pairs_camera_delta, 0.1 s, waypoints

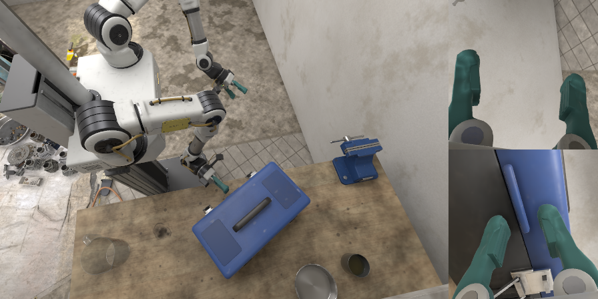R 2 153 821, 75 59 -29, -4 -39 -92, 26. L 61 -245 918, 71 55 43, -55 5 84, 72. Camera 949, -4 -39 -92

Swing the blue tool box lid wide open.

R: position x=+8 y=+8 z=-3 | L: position x=+0 y=+0 z=+0
